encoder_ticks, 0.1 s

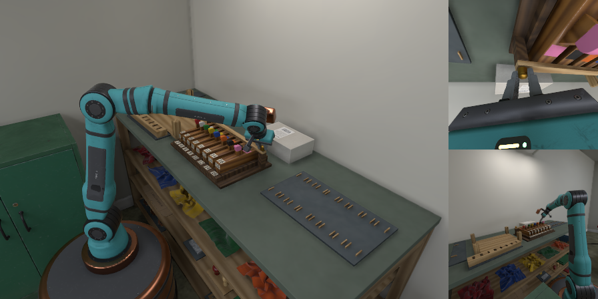R joints 88 7 94 34 67 -77, 206 -716 977, 53 -21 -82, 36 93 0, 19. Base. Camera -887 -622 1610, 86 6 -51, 6 -100 -1
3046,2131,3114,2438,2816,1175,19,0,0,2048

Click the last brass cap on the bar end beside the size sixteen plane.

3045,2133,3112,2433,2819,1180,34,0,0,2048
